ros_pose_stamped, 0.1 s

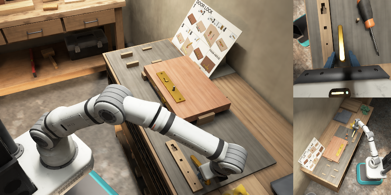R 351 -549 50, 14 30 -94, 91 -42 0, 40. Camera -129 -703 886, 52 49 -70, 68 -73 0
pose: {position: {x: 0.3513, y: -0.5491, z: 0.0497}, orientation: {x: -0.830, y: -0.532, z: -0.141, w: 0.092}}
gripper: {position: 0.0398}

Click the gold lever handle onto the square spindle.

pose: {position: {x: 0.3513, y: -0.5492, z: 0.0504}, orientation: {x: -0.829, y: -0.532, z: -0.145, w: 0.093}}
gripper: {position: 0.0000}
